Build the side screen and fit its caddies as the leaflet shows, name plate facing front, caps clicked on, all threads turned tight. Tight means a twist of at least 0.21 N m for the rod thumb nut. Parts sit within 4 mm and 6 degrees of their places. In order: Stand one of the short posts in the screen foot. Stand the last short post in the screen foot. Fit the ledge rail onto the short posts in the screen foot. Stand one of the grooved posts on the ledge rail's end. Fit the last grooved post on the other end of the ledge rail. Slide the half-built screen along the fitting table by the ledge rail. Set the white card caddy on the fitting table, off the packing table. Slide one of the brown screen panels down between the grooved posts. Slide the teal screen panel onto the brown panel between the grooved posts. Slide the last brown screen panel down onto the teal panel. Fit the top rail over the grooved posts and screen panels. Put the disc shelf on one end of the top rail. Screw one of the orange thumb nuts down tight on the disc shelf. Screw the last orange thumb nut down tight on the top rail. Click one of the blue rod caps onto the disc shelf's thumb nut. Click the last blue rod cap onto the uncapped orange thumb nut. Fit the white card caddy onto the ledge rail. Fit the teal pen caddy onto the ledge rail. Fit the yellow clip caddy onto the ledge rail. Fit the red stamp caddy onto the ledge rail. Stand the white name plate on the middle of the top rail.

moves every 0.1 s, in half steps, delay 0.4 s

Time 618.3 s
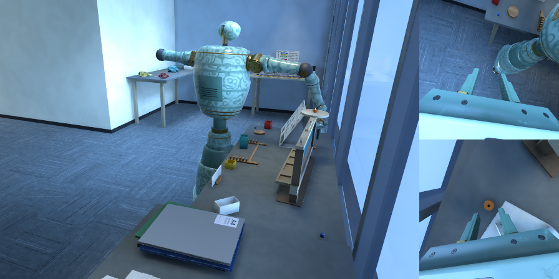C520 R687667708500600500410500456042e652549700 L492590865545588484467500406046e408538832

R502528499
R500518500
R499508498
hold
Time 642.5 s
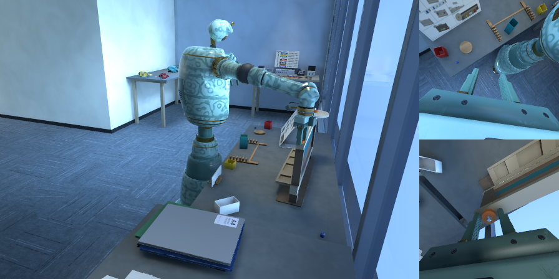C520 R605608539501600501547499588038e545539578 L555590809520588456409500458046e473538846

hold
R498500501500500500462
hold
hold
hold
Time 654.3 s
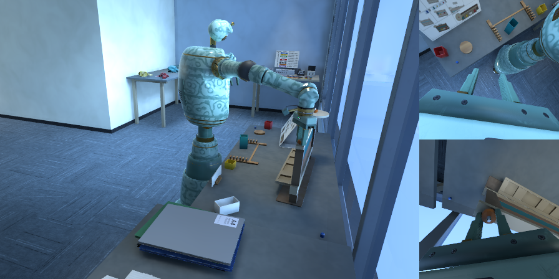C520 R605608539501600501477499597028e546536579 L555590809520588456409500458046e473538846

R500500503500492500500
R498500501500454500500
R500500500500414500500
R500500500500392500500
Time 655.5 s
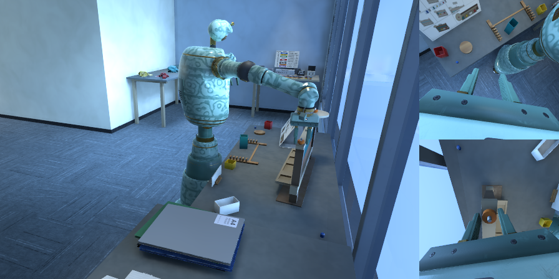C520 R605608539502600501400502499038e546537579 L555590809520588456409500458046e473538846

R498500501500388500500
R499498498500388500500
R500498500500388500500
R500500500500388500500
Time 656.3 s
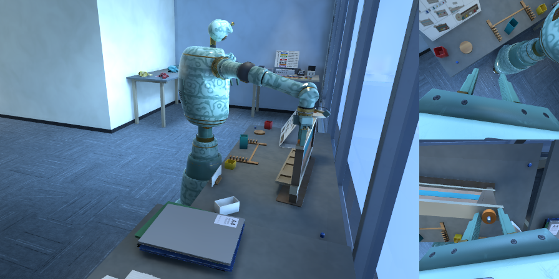C520 R605608539501600501509501400038e546538578 L555590809520588456409500458046e473538846

R500498500500388500500
R502500499500388500500
R500500500500388500500
R498500501500388500500
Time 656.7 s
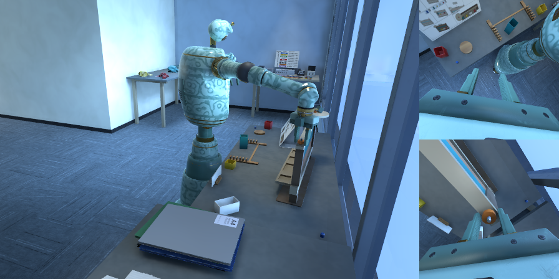C520 R605608539501600501572499431038e545538578 L555590809520588456409500458046e473538846

R498500501499388498500
R500500500499388498500
R500498500500388500500
R500498500500388500500
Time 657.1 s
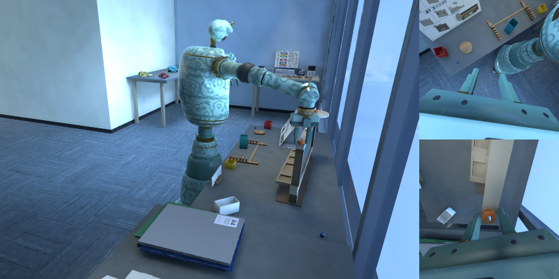C520 R605608539501600501599499516038e546539578 L555590809520588456409500458046e473538846

R499500498500396500500
R499500498500434500500
R500500500500474500500
hold
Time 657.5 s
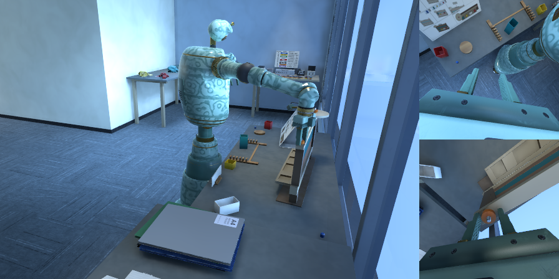C520 R605608539501600501564499577038e545539578 L555590809520588456409500458046e473538846

hold
R500500500500502500462
hold
hold
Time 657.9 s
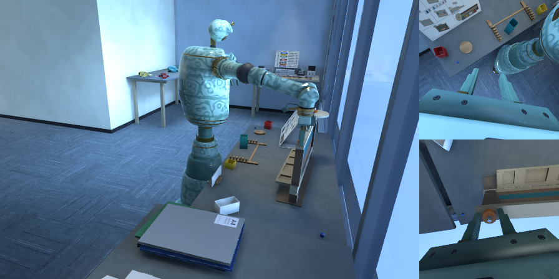C520 R605608539501600501528499596038e545539578 L555590809520588456409500458046e473538846

hold
hold
hold
R500500500500546500500
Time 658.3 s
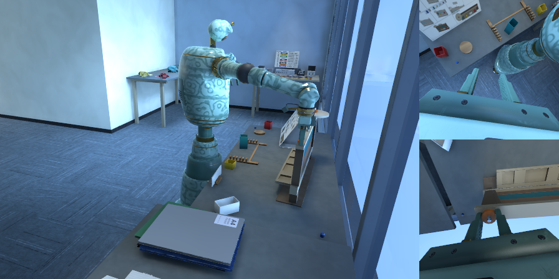C520 R605608539501600501529499596028e546539578 L555590809520588456409500458046e473538846

R500500500500592500500
R500500500500612500500
R500500500500612500500
R500500500500612500500
R500500500500612500500
R500500500500614500500
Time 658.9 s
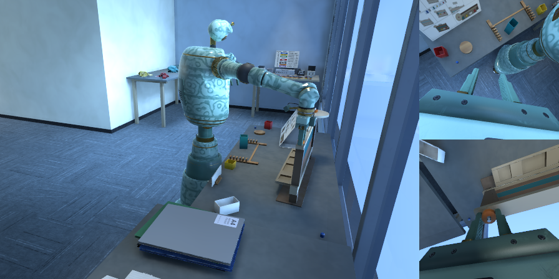C520 R605608539501600501566499575028e546539578 L555590809520588456409500458046e473538846

R500500500500614500500
R500500500500612500500
R500500500500612500500
R501500502500614500500e499502498
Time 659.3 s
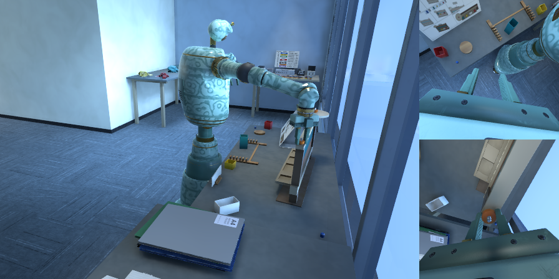C520 R605608539501600501600499503028e546538578 L555590809520588456409500458046e473538846

R501500502500614500500
R501500502500612500500
R502500499500612500500
R502500499500614500500
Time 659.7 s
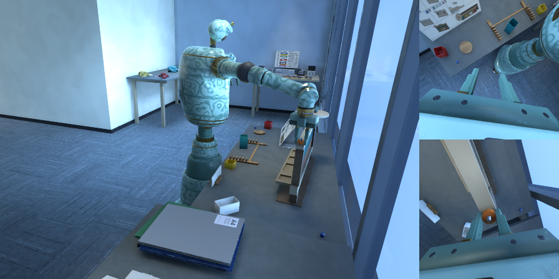C520 R604608539501600501570500428028e545538578 L555590809520588456409500458046e473538846

R502500499500614500500
R502498499500612500500
R502498499502612499500
R502498499502614499500
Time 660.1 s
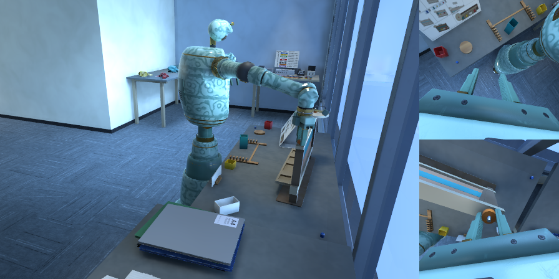C520 R604608539501600500494500400028e546538578 L555590809520588456409500458046e473538846

R502498499500614500500
R502498499500614500500
R502498499500614500500
R500498497500614500500
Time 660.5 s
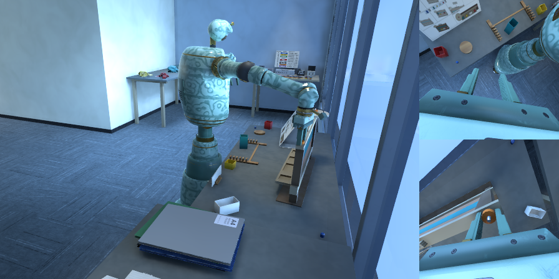C520 R604608539501600501423501437028e546537579 L555590809520588456409500458046e473538846

R500498497500612500500
R500498497500612500500
R499498498500614500500
R499498498500614500500
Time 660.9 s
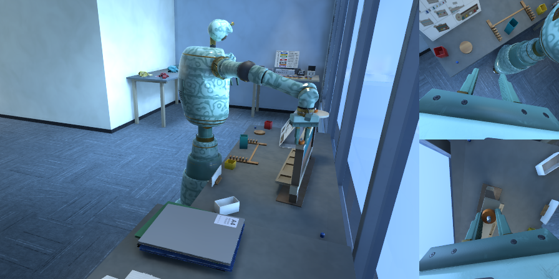C520 R605608539501600501401501515028e546537579 L555590809520588456409500458046e473538846

R499498498500606500500e497502500
R499498498500568500500
R500498500500526500500
hold
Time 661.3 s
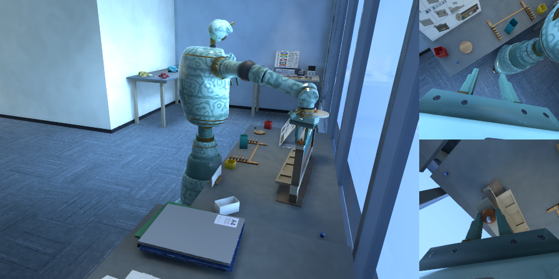C520 R605608539501600501436500576028e547536579 L555590809520588456409500458046e473538846

hold
R499498498500502500510
hold
hold
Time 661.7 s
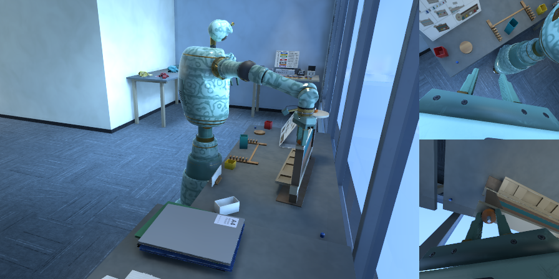C520 R605608539501600501480499598028e546536579 L555590809520588456409500458046e473538846

hold
R498500501500494500500
R498500501500460500500
R500498500500426500500
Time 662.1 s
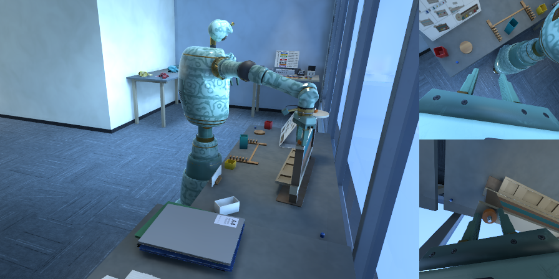C520 R605608539501600501481499598038e546536579 L555590809520588456409500458046e473538846

R500500500500408500500
R500500500500406500500
R500500500500406500500
R500500500500404500500
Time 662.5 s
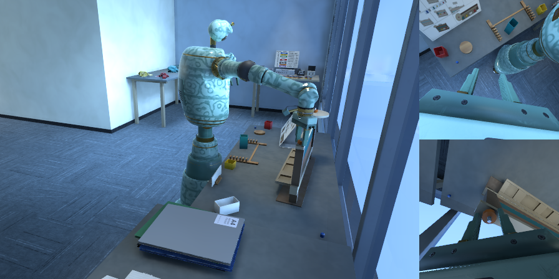C520 R605608539501600501455500589038e546537579 L555590809520588456409500458046e473538846

R498500501500404500500
R498498501500406500500
R500498500500406500500
R500498500500404500500
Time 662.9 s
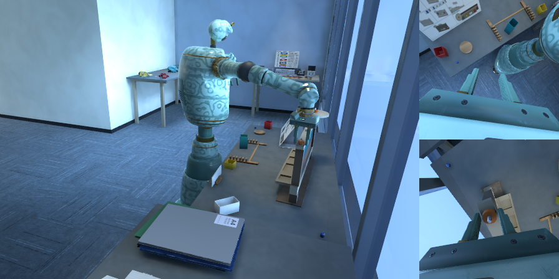C520 R605608539501600501412501548038e546537579 L555590809520588456409500458046e473538846

R500500500500404500500
R499500498500412500500
R500500500500444500500
hold
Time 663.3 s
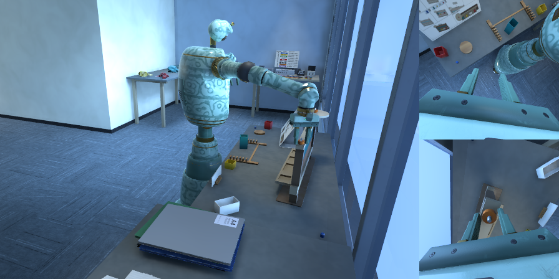C520 R605608539501600501402501480038e546537579 L555590809520588456409500458046e473538846

hold
hold
R497500500500500500462
hold
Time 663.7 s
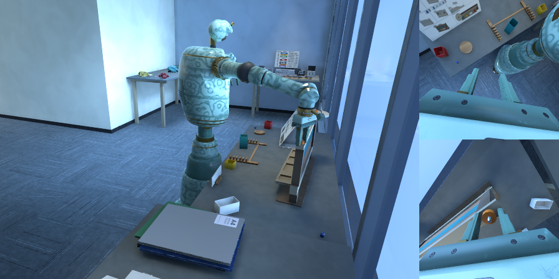C520 R605608539501600501425501434038e546538579 L555590809520588456409500458046e473538846

R500498500
hold
hold
hold
R500498500500540500500
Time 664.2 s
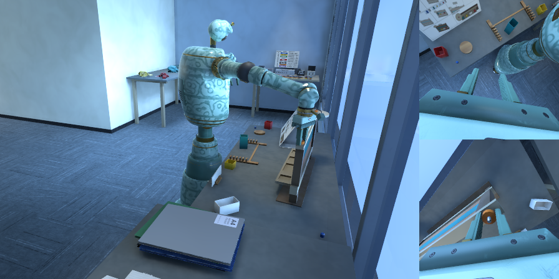C520 R605608539501600501425501434029e546538579 L555590809520588456409500458046e473538846

R500498500500578500500
R500498500500596500500
R500498500500596500500
R500498500499596498500
R500498500499590498500
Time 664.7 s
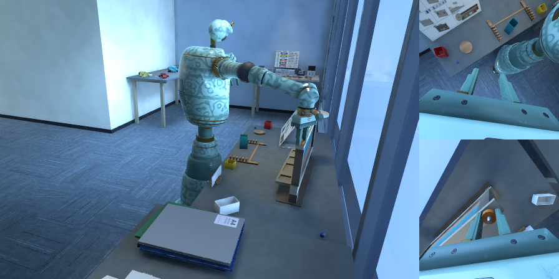C520 R605608539501600501410501457028e546538579 L555590809520588456409500458046e473538846

R501498502500560500500
R501498502
hold
hold
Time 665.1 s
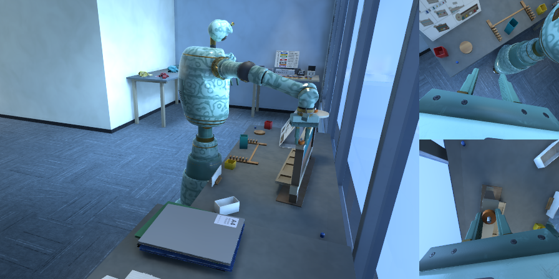C520 R605608539501600500401501515028e546537579 L555590809520588456409500458046e473538846

R500498500500502500518
hold
hold
hold
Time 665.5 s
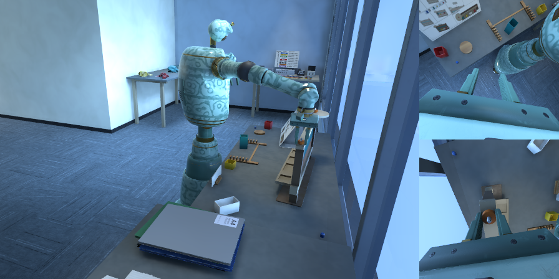C520 R605608539501600501405501532028e546537579 L555590809520588456409500458046e473538846

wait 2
R500490500 L502510503503502500500
R500478500 L506522508506506501500
R498462501 L512542516508510501500
R499448506500498500500 L519560526511512502500
